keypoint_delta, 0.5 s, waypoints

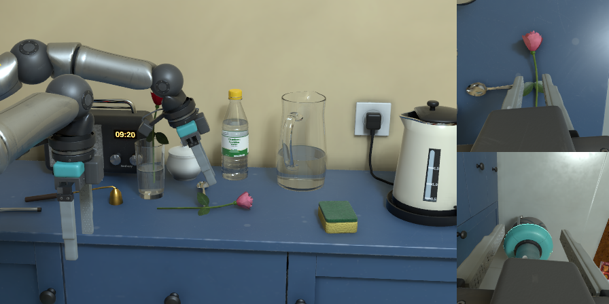R -232 493 1008, 0 100 0, -8 0 -100, 80. L -38 540 1408, 38 92 8, 9 5 -99, 26. Camera 620, 0 33 95, 100 0 0

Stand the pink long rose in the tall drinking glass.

R500500500 L501507502502499496496503496
